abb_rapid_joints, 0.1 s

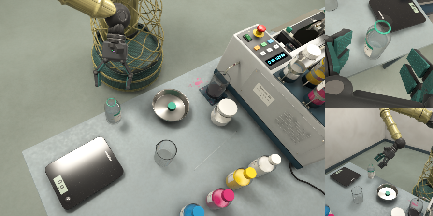R joints 130 61 28 131 -145 -75 -62, 671 -428 140, 62 -44 -64, -58 -82 0, 92. Torso joints 585. Camera 1110 -607 848, -34 35 -87, 54 83 12
MoveAbsJ [129.6,60.9,28.3,131.4,-144.6,-75.1,-61.7], vmax, fine, tool0;
g_MoveTo 92.0;
Set_torso [584.9];

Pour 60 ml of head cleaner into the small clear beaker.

MoveAbsJ [129.5,60.8,28.4,131.3,-144.4,-75.2,-61.7], vmax, fine, tool0;
